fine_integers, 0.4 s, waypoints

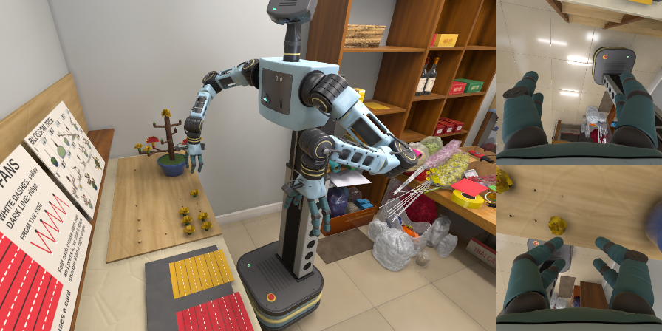R 378 -283 142, 10 0 -99, 6 -100 1, 44, tips 19 -30 131, 19 30 131, -19 30 131, -19 -30 131. L 260 397 286, 0 0 -100, 0 -100 0, 112, tips 19 66 131, 19 -66 131, -19 -66 131, -19 66 131. Base. Camera 692 820 751, -44 -77 -47, -87 49 2
37782,-28310,14164,31322,924,1570,4392,1892,-2991,13126,1857,3021,13115,-1857,3007,13087,-1857,-2999,13091,26014,39717,28617,31411,-2,-24,11170,1857,6609,13105,1857,-6614,13101,-1857,-6613,13101,-1857,6611,13102,0,0,0

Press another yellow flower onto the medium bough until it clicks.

40157,-22886,7720,31297,1938,17,4416,1892,-2988,13129,1857,3096,13085,-1857,3015,13081,-1857,-3004,13085,26031,39753,28581,31398,-1,-35,11170,1857,6609,13105,1857,-6614,13101,-1857,-6613,13101,-1857,6611,13102,10,8,-2
